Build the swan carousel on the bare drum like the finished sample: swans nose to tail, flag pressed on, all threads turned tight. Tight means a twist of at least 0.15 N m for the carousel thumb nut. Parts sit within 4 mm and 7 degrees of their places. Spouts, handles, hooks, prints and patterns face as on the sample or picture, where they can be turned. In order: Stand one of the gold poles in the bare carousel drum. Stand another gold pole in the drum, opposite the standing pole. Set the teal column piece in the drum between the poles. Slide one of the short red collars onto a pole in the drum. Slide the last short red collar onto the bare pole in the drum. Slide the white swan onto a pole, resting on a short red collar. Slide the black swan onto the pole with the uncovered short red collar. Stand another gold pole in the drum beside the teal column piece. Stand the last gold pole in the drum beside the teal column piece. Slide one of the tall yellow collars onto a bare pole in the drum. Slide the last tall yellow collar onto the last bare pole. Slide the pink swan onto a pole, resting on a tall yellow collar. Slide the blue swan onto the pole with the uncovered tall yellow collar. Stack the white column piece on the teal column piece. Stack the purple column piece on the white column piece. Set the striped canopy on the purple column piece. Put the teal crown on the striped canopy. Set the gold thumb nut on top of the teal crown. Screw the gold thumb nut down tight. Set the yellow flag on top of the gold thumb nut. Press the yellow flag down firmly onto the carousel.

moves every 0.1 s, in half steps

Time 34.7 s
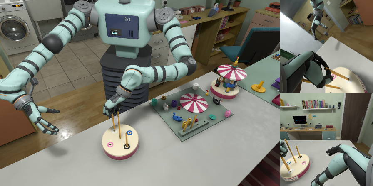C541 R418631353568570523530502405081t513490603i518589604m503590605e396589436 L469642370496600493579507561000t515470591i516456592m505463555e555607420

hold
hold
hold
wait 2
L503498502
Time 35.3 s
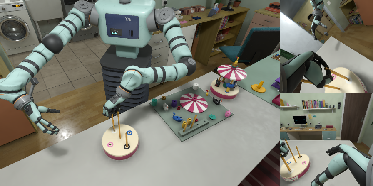C541 R418631353568570523530502405081t513490603i518589604m503590605e396589436 L469643370496600492579508561000t515470591i516456592m505463555e555607420

L504498501
hold
hold
hold
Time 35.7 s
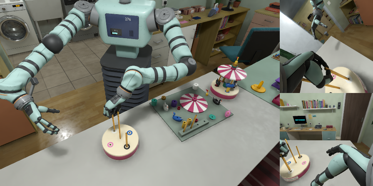C541 R418631353568570523530502405081t513490603i518589604m503590605e396589436 L469643370496600492579508561000t515470591i516456592m505463555e555607420

L502502501499500502500
L502510501
L502514501
L501516503
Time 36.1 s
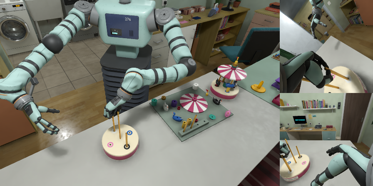C541 R418631353568570523530502405081t513490603i518589604m503590605e396589436 L469645369495600492578509561000t515470591i516456592m505463555e555609421

L501518503499500502500
L501516503
L501510503
hold
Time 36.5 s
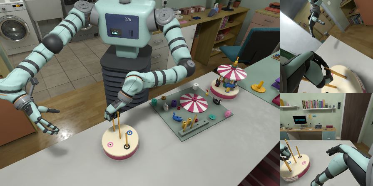C541 R418631353568570523530502405081t513490603i518589604m503590605e396589436 L469649369495600492578509561000t515470591i516456592m505463555e555611422

L501498503
L501498503
hold
hold
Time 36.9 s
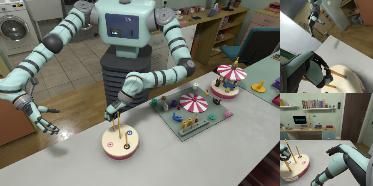C541 R418631353568570523530502405081t513490603i518589604m503590605e396589436 L469649369495600492578509561000t515470591i516456592m505463555e555611422

Lt501496498i500503498
L499498502t500498499i500501499
Lt500501500i500499500
Li500499500
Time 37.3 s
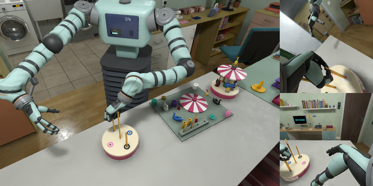C541 R418631353568570523530502405081t513490603i518589604m503590605e396589436 L469650369495600492578509561000t515471591i516455593m505463555e555611422

Lt500502500i500498500
Lt500503500i500498500
Lt500505500i500495500
Lt500505500i499492499m500500504
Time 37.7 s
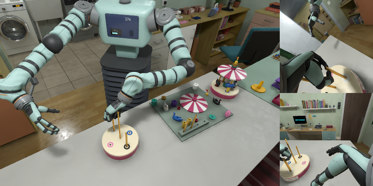C541 R418631353568570523530502405081t513490603i518589604m503590605e396589436 L469649369495600492578509561005t515475591i516451593m505463555e555611422

L501496503t500502500m500500505
Lm500501506
Lm500500504
Lm500500503
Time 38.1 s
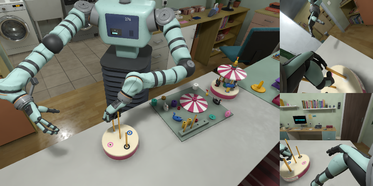C541 R418631353568570523530502405081t513490603i518589604m503590605e396589436 L469649369495600492578509561009t515476591i515445592m505464561e555611422

hold
L501496503
hold
L502494501
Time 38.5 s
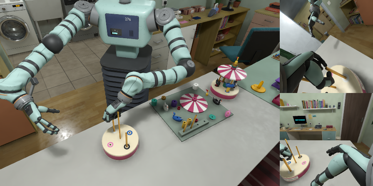C541 R418631353568570523530502405081t513490603i518589604m503590605e396589436 L469649369495600492578509561009t515476591i515445592m505463562e555611422

L502484501
L501468503
L501440503
L504412505498498499500
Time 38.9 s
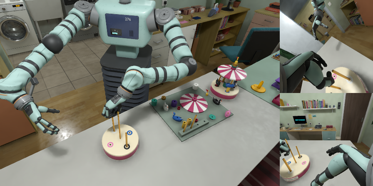C541 R418631353568570523530502405081t513490603i518589604m503590605e396589436 L470640369495599491578510562009t515476591i515445592m505463562e556607420

L514400512496492495500
L525400520494486491500
L538412526489480488500
L548426532486476486500e525456495
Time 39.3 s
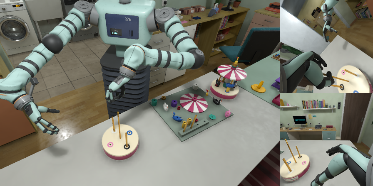C541 R418631353568570523530502405081t513490603i518589604m503590605e396589436 L476620373503599484571509570009t515476591i515445592m505463562e560596417

L551454535485474483500e522468500
Re506498499 L554480534487472479500
L555492532487472479500
L554498534488472478500
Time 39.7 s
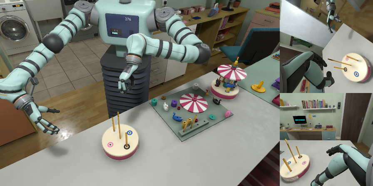C541 R418631353568570523530502405081t513490603i518589604m503590605e396589436 L489616380521595476556508582009t515476591i515445592m505463562e565589418

L554500534488470478500
L553500533491470477500
L553500533494472477500
L554500534494472477500
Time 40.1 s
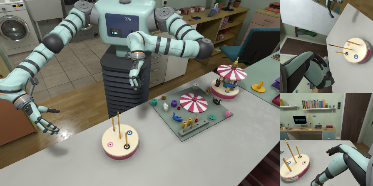C541 R418631353568570523530502405081t513490603i518589604m503590605e396589435 L501616387541588477539506592009t515476591i515445592m505463562e567583417

L554500534492472476500
L553500533495472475500e483418489
L554500531498472474500e475394490
L555500530498470474500e466394494
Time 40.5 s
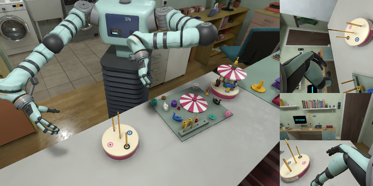C541 R418631353568570523530502405081t513490603i518589604m503590605e396589436 L514616394560578484520505598009t515476591i515445592m505463562e565567415

L555500532498470474500e457400500
L555498532500470476500e450410503
L556498531502470475500e448422506
L556500531502470475500e445436506
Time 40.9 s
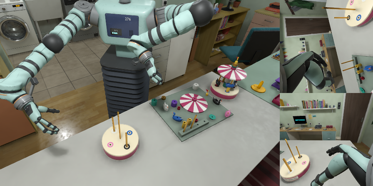C541 R418631353568570523530502405081t513490603i518589604m503590605e396589435 L526616401576565498500504600009t515476591i515445592m505463562e555546416

L558500532502470475500e447446507
L559500530505470475500e449456507
Re504498498 L558500529507470476500
L558500529507472476500
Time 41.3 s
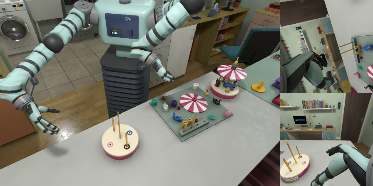C541 R418631353568570523530502405081t513490603i518589604m503590605e396589435 L539616408585550517479502598009t515476591i515445592m505463562e545537418

L559502530508472477500
L559500530508470477500
L558500529511472476500
L555500530512474479500
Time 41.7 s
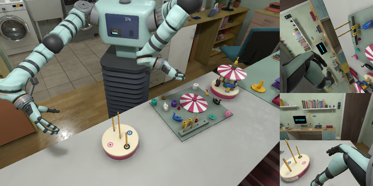C541 R418631353568570523530502405081t513490603i518589604m503590605e396589436 L552616415586533538459501591009t515476591i515445592m505463562e542537417

L544500525508480484500e506514494
L529500515505486489500
L514498507
L504498505
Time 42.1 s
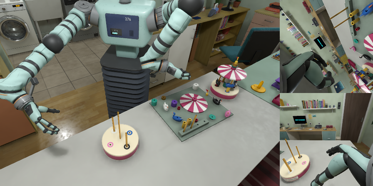C541 R418631353568570523530502405081t513490603i518589604m503590605e396589436 L557616418584526547451501587009t515476591i515445592m505463562e543538417

hold
hold
hold
Lt500502503i500497505m500500504
Lt500511511i500486512m499497519
